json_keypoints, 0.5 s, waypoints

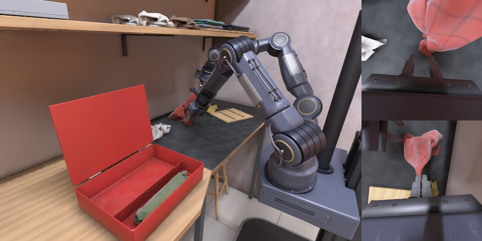R 606 -177 184, 34 0 -94, 94 -1 34, 2. L 591 -72 54, 52 -19 -83, -37 -93 -2, 30. Base. Camera 57 845 471, 51 -77 -38, -83 -56 2
{"right": {"points": [565.2, -176.8, 296.7, 595.8, -177.3, 180.2, 616.4, -177.4, 187.6]}, "left": {"points": [527.7, -49.0, 153.6, 581.5, -95.2, 53.7, 599.7, -49.1, 54.5]}, "base": [0.0, 0.0, 0.000]}

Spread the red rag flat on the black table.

{"right": {"points": [565.1, -177.8, 296.9, 595.8, -178.2, 180.3, 616.1, -178.3, 187.7]}, "left": {"points": [530.4, -82.4, 112.4, 606.2, -118.7, 23.2, 613.6, -69.8, 23.3]}}
